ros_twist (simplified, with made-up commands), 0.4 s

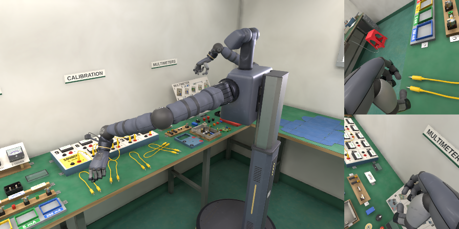R 476 -243 371, -8 19 -98, 93 37 0, 11, tips 17 28 106, 17 66 108, 7 44 74, -10 41 66, -21 40 59. L 413 722 63, 0 0 -100, 40 -92 0, 13, tips 17 -27 106, 17 -67 107, 7 -43 74, -10 -40 66, -21 -39 60. Base. Camera -461 1250 776, 58 -72 -37, -78 -63 0

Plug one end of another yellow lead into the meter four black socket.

right_twist: {linear: {x: 0.000, y: 0.000, z: 0.000}, angular: {x: 0.00, y: 0.00, z: 0.00}}
right_gripper: {position: 0.011}
right_thumb: {thumb_x: 0.000, thumb_y: 0.000, thumb_z: 0.000}
right_index: {index_x: 0.000, index_y: 0.000, index_z: 0.000}
right_middle: {middle_x: 0.000, middle_y: 0.000, middle_z: 0.000}
right_ring: {ring_x: 0.000, ring_y: 0.000, ring_z: 0.000}
right_little: {little_x: 0.000, little_y: 0.000, little_z: 0.000}
left_twist: {linear: {x: 0.001, y: 0.000, z: -0.008}, angular: {x: -0.01, y: -0.01, z: 0.01}}
left_gripper: {position: 0.014}
left_thumb: {thumb_x: 0.000, thumb_y: 0.000, thumb_z: 0.000}
left_index: {index_x: 0.000, index_y: 0.000, index_z: 0.000}
left_middle: {middle_x: 0.000, middle_y: 0.000, middle_z: 0.000}
left_ring: {ring_x: 0.000, ring_y: 0.000, ring_z: 0.000}
left_little: {little_x: 0.000, little_y: 0.000, little_z: 0.000}
cmd_vel: {linear: {x: 0.000, y: 0.000}, angular: {z: 0.000}}
